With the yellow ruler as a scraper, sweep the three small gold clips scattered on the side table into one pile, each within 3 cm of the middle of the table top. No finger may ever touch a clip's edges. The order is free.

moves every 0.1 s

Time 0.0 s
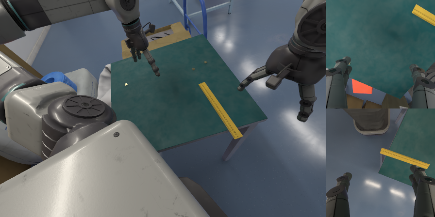C555 R555582306500600500437500578126t500425646i512574647m488574647e605536224 L466590370500600500563500422126t500575645i512426647m488426647e387516320

R500499498 L500498499
hold
hold
R500498499
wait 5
L500499498t500499500i500501500m500501500
R501497497 L505502495500496500500t500494500i500506500m500506500
R502495495 L512505492500491500500t500488500i500512500m500512500
R504492493 L520509489500487500500t500489500i500512500m500512500
R506489491 L527512486501485500500t500490500i500511500m500511500
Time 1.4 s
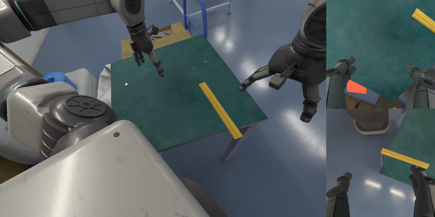C555 R555581305500600500437500578126t500425646i512574647m488574647e605535222 L469592368500600500569500428114t500566646i512435647m488435647e389517323

R507487490 L533516484501483500500t500493500i500511500m500511500
R508486489 L537518482500483500500t500495500i500511500m500511500
R509485488 L539520480500482500500t500495500i500511500m500511500
R508485488 L539519480500482499500t500494499i500511497m500511497
R508485488 L539519480500482499500t500492500i500511493m500511493
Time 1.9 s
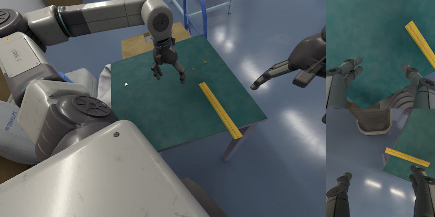C555 R560574299500600500437500578126t500425646i512574647m488574647e608533217 L490604358500600500590500456084t500555646i512453646m488453646e399531339

R508485488 L539519480500482500500t500492499i500512487m500512487
R507487489e503490491 L538519481501483500500t500491498i500512487m500512487
R506489491e502487491 L538519481501483500500t500491494i500504493m500504493e538561519
R505491492e501488492 L538519480501482500500t500491491i500504496m500504496
R503493494e500490495 L539518480500482500500t500490488
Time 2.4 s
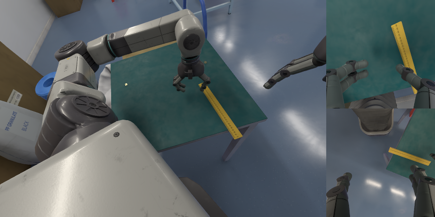C555 R563568295500600500437500578126t500425646i512574647m488574647e610528211 L509614349500600500599500484057t500542642i512468633m488468633e417562351

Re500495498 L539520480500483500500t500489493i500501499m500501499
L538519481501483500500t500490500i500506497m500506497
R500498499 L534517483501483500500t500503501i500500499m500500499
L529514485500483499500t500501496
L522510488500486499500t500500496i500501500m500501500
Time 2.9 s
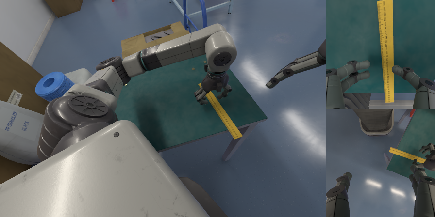C555 R563567294500600500437500578126t500425646i512574647m488574647e609525211 L528624339499600500599501517044t500532635i512471630m488471630e438581352

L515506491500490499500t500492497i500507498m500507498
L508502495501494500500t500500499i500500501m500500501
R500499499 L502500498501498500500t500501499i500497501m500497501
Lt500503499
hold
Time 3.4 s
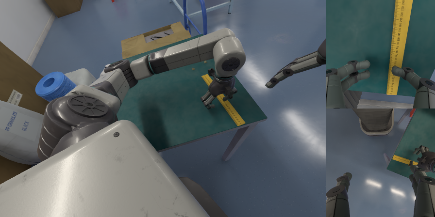C555 R563567294500600500437500578126t500425646i512574647m488574647e609526211 L534627337500600500595500530043t500531630i512471631m488471631e443584352

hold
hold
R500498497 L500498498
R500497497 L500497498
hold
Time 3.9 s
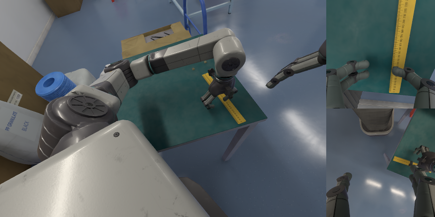C555 R563566294500600500437500578126t500425646i512574647m488574647e609526211 L534627337500600500596500530044t500531630i512470631m488470631e443584352

hold
hold
L503499505
L506500514
L511502524
L514503530500499500500
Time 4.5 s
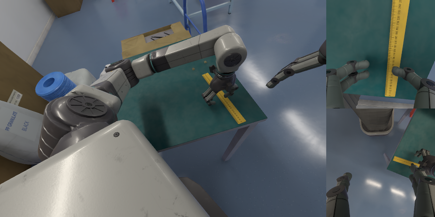C555 R564566294500600500437500578126t500425646i512574647m488574647e609525211 L536628341500600500596500529044t500531630i512470631m488470631e445584352

L513502526
L509501518
L505499509
L501498502
hold
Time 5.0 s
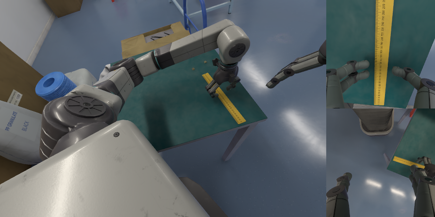C555 R563566294500600500437500578126t500425646i512574647m488574647e609525211 L541629351500600500595500530044t500531630i512470631m488470631e448584352

hold
L500503499
L500508499500500499500
L500510499
L500508499
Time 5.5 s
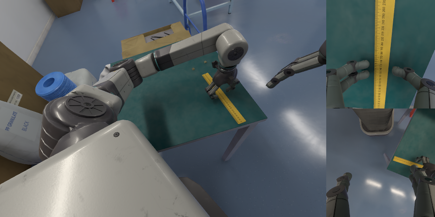C555 R563566294500600500437500578126t500425646i512574647m488574647e609525211 L541632351501600500595500530044t500531630i512470631m488470631e447585352

L500507499
L500506499
L500504499
L499502499
L499501499
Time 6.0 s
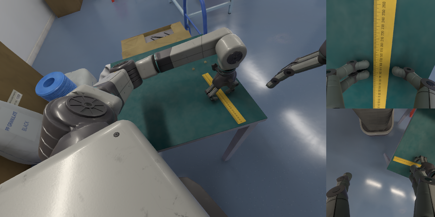C555 R563566294500600500437500578126t500425646i512574647m488574647e609525211 L541635351501600500595500530044t500531630i512470630m488470630e447585351

hold
L500501499
Li500499501m500499501
Lt500495500i500502501m500502501
Lt500493500i500504501m500504501
Lm500505501
Li500505500m500505500
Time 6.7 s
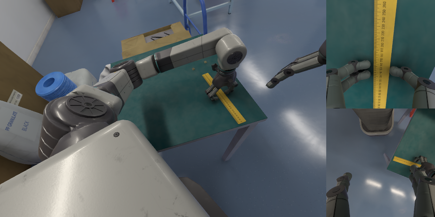C555 R564566294500600500437500578126t500425646i512574647m488574647e610526211 L541635352500600500595500530035t500525629i512473630m488473630e447586352

Li500505500m500505500
Lt500499500m500505500
Li500504501m500504501
Lt500498501i500504501m500504501
Lt500502501i500504501m500499501
Lt500500499i500500499m500501500
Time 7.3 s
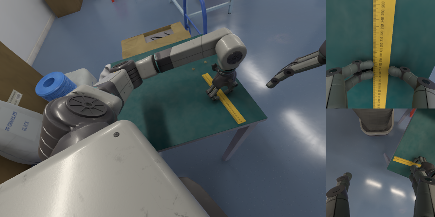C555 R564566294500600500437500578126t500425646i512574647m488574647e610526211 L541635352501600500595499530028t500524630i512478631m488479631e447586352

Lt500498498i500501499m500501499
hold
Lt500497499i500502500m500502500
Lt500497500
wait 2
L499496499
L500491500
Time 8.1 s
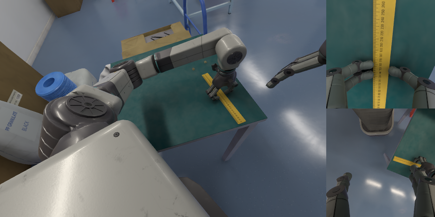C555 R564566294500600500437500578126t500425646i512574647m488574647e609526211 L541635351501600500595500530028t500524629i512479630m488479630e447585351

L501488505
L503487512500501500500i500503499m500503499
L504489521
L506492528500502500500
L508495535500502500500
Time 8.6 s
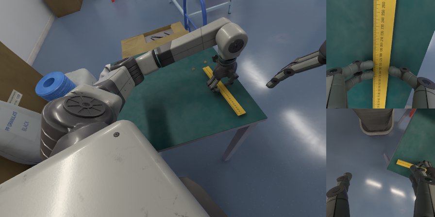C555 R563566294500600500437500578126t500425646i512574647m488574647e609525211 L543630361500600500596500529027t500524630i512479630m488479630e450583353

L509497539501502500500
L509498541501502500500
L509498540501503500500
L508500536
L507503532501502500500
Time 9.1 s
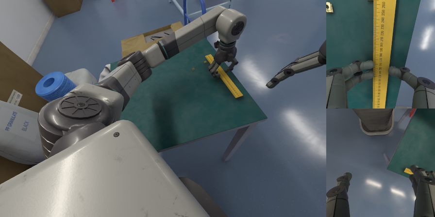C555 R563566294500600500437500578126t500425646i512574647m488574647e609525210 L548630382500600500597500525027t500524630i512479630m488479630e458580354

L505504524
L503503516500501499500
L501501507
L500499501501501500500
hold
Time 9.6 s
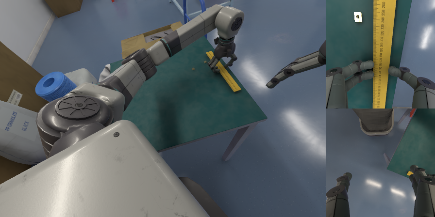C555 R563566294500600500437500578126t500425646i512574647m488574647e609525210 L550633390500600499597500523027t500524630i512479630m488479630e462579354

hold
L499503498
L497507498
L493506497
L490502497500499500500
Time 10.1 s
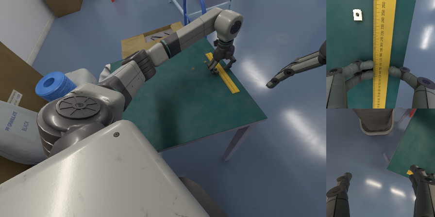C555 R563566294500600500437500578126t500425646i512574647m488574647e609525210 L549635390500600500597500522027t500524630i512479630m488479630e461580354

L485500496500498500500
L480500494500496500500
L474500493500493500500
L469500492500489500500
L465500489500485500500
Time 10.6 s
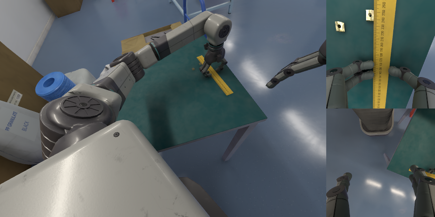C555 R563566294500600500437500578126t500425646i512574647m488574647e609525211 L537635387501600500595499533027t500524630i512479630m488480630e448580354

L463500486500484501500
L463500484499484501500
L464500483499485500500
L464500481500490500500
L466500479
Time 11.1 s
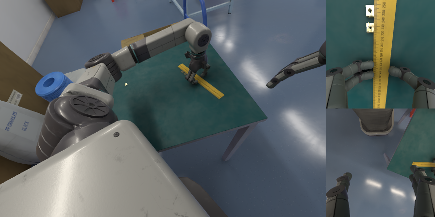C555 R564566294500600500437500578126t500425646i512574647m488574647e610526210 L518635380501600501583499556027t500524630i512480630m488480630e427574352

L467500478
L467500478
L470500480t500496498i500501500m500502500
L474500483
L481500487
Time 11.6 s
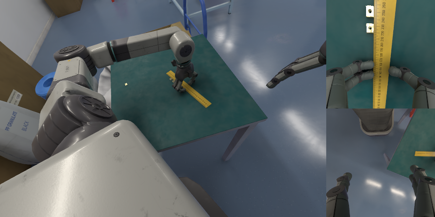C555 R564566294500600500437500578126t500425646i512574647m488574647e610526211 L504635371500600501583499556027t500524629i512480630m488480630e412560349

L486500490
L492500494
hold
L502499500499502500500
L505498502499505500500
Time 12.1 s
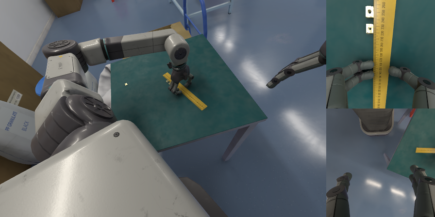C555 R564566294500600500437500578126t500425646i512574647m488574647e610526211 L499635368500600500583500555027t500524629i512479630m488479630e409556348

L505498502500504500500
hold
hold
L500498499
L500497499
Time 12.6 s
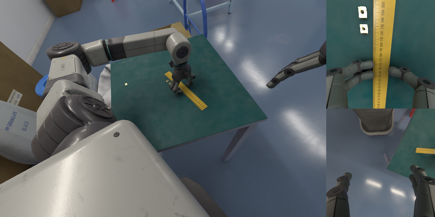C555 R564566294500600500437500578126t500425646i512574647m488574647e610526210 L500635368500600500585500552027t500524629i512479630m488479631e410558348

L500493499
L499488499
L492486502501502500500
L484487507501505500500
L474492512500508500500
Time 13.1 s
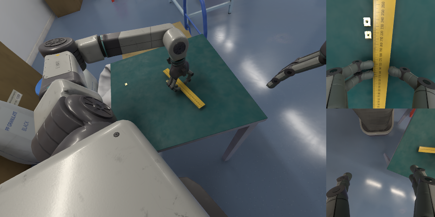C555 R564566294500600500437500578126t500425646i512574647m488574647e610526210 L497630370500600501587500549027t500523629i512479631m488479631e408552348

L465497515500510500500
L458498519500510500500
L452498522500510500500
L450498524500510500500
L450498523500510500500
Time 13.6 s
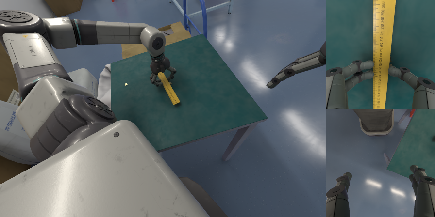C555 R564566294500600500437500578126t500425646i512574647m488574647e610526210 L477630380500600500594500534027t500523629i512479631m488479631e401529340

L451498523500510500500
L450498523500511500500
L449498523500511500500
L450498523500511500500
L451498523501510501500
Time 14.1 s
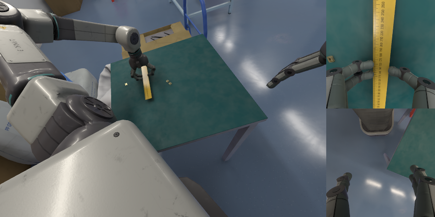C555 R564566294500600500437500578126t500425646i512574647m488574647e610526210 L448630395500600500599500514027t500523629i512479631m488479631e397519334

L451498523501510501500
L450498523500511500500
L452498522500511500500
L455500520501511500500
L462503517501510500500
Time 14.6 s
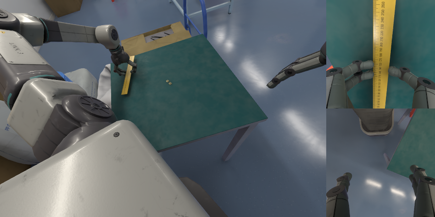C555 R564566294500600500437500578126t500425646i512574647m488574647e610526210 L424630407500600500600500496027t500523629i512479631m488479631e394521332

L472504513500508501500
L481503508500506501500
L489501504
hold
hold
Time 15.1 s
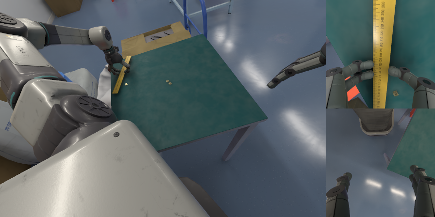C555 R564566294500600500437500578126t500425646i512574647m488574647e610526210 L413632412500600500599500485027t500523629i512479631m488479631e394525333

hold
L500498499500501500500
L500499499t500497500i500503499m500504499
L501503498
L503506498
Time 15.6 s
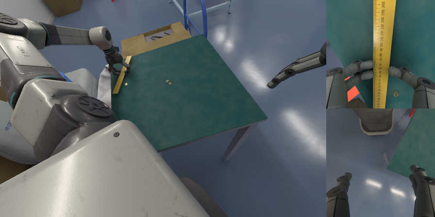C555 R564566294500600500437500578126t500425646i512574647m488574647e610526210 L413633412500600500599500484027t500524630i512479630m488479631e394525333

L506506498
L509503498
L514500496
L519500495
L526500494
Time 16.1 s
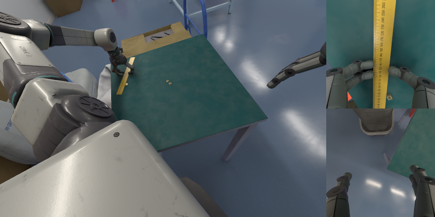C555 R564566294500600500437500578126t500425646i512574647m488574647e610526210 L419635412500600500599500484027t500524630i512479631m488480631e395526335

L531500494
L536500493
L537500493
L539500492500501499500e504513508
L539500492e504515508
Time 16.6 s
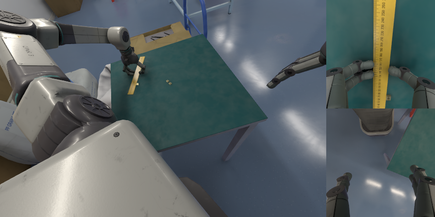C555 R564567294500600500437500578126t500425646i512574647m488574647e610526210 L437635409500600500599500484027t500524630i512479630m488479631e397528337

L539500492
L539500492
L539500492
L538500492
L537500492
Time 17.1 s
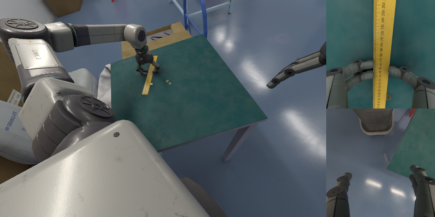C555 R564567294500600500437500578126t500425646i512574647m488574647e610526210 L456635406500600500599500484027t500524630i512479630m488479631e400536342

L537500492
L534500493
L528500494
L522500495
L515500496
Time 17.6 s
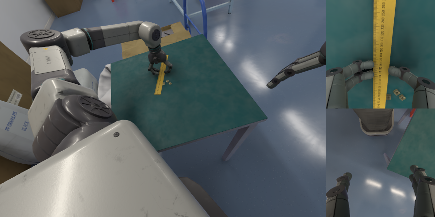C555 R564567294500600500437500578126t500425646i512574647m488574647e610526210 L474635403500600500599500484027t500524630i512479630m488479631e404545346

L508500497
hold
L498498498
L495497499
hold
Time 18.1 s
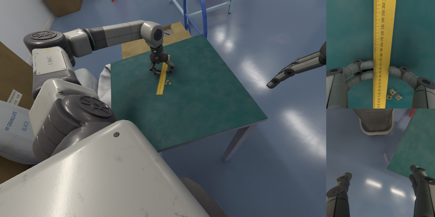C555 R564567294500600500437500578126t500425646i512574647m488574647e610526210 L475635402500600500599500484027t500524630i512479630m488480631e405546346

L498498499
hold
hold
L499492499
L500487498
L506485494500498500500
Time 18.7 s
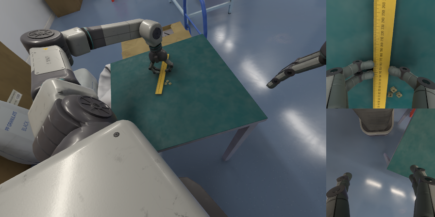C555 R564566294500600500437500578126t500425646i512574647m488574647e610526210 L474633402501600500599500484027t500524630i512480630m488480631e404544345

L513488488500496500500
L522492482500495500500
L530496477500494500500
L537498471500492500500
L541498467500492500500
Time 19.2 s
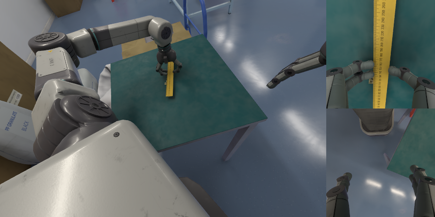C555 R564567294500600500437500578126t500425646i512574647m488574647e610526210 L487630392500600500600500494027t500524630i512480630m488480631e407549347

L543498465500492500500
L543498466500492500500
L544498466500492500500e528530510
L543498466500492500500t500496498i500501500
L542498466500493500500
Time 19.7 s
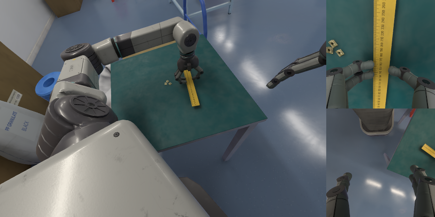C555 R564567294500600500437500578126t500425646i512574647m488574647e610526210 L508630376500600500600500508027t500524630i512480630m488480631e419564352

L543499465500493500500
L543500466500492500500
L543502467500492500500
L539504470500493500500
L532504474500493500500
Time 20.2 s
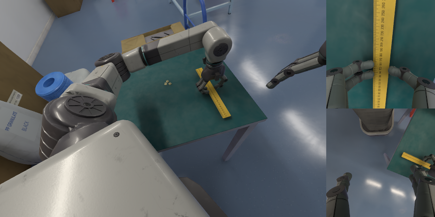C555 R564567294500600500437500578126t500425646i512574647m488574647e609526210 L533631357500600500597500523027t500524630i512479631m488479631e439578354

L524504479500494499500
L516504486500495499500
L509504492
L503505497
L500503499
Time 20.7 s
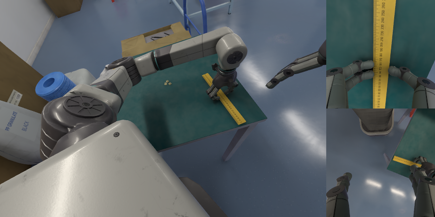C555 R564567294500600500437500578126t500425646i512574647m488574647e609526211 L541634351500600500595500530027t500524630i512479631m488479631e447583353

hold
hold
Lt500498498m500502498
Lt500499500i500501500m500501500
Lt500501500i500499500m500499500
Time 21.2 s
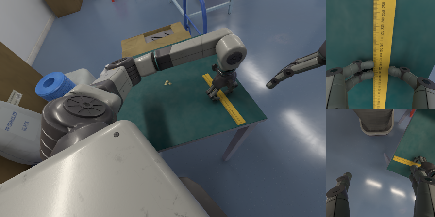C555 R564567294500600500437500578126t500425646i512574647m488574647e609526211 L541635351501600500595499530027t500524630i512479631m488479631e447583353

Lt500502500i500498500m500498500
Lt500503500i500497500m500497500
Lt500506500i500493500m500493500
Lt500504500
Li500496500
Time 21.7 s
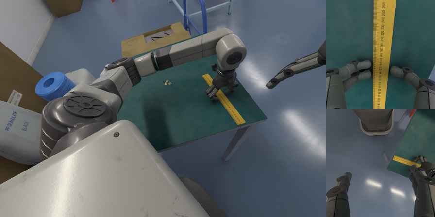C555 R564567294500600500437500578126t500425646i512574647m488574647e609526211 L541635351501600500595499530039t500529630i512473631m488473631e447583353

hold
hold
L499497499t500501500i500499500
L499491499t500505501i500495501m500495501
L499482498
L496471495
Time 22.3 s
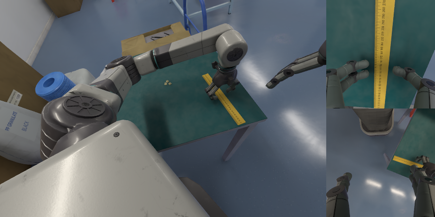C555 R564567294500600500437500578126t500425646i512574647m488574647e609526211 L541630350501600500596499530048t500533631i512468632m488468632e447582353

L491464492
L486462487
L483464484
L484472486
L489482489500500501500
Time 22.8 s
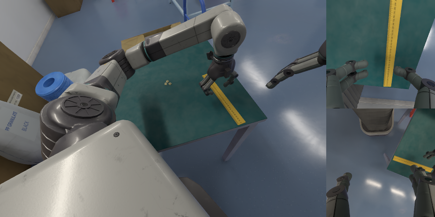C555 R564567294500600500437500578126t500425646i512574647m488574647e610526211 L533613344501600500595499530050t500534631i512468632m488467632e442576355

L494490494
L498496497
hold
hold
hold
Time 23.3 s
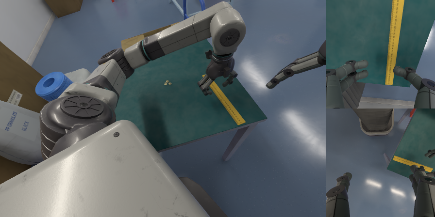C555 R564567294500600500437500578126t500425646i512574647m488574647e609526211 L532612343500600500595500530050t500534631i512468632m488467632e442575355

hold
hold
hold
hold
hold
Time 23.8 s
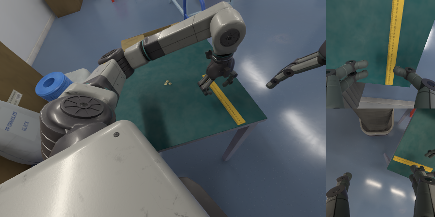C555 R564567294500600500437500578126t500425646i512574647m488574647e609526211 L532612343500600500595500530050t500534631i512468632m488467632e442575355

done
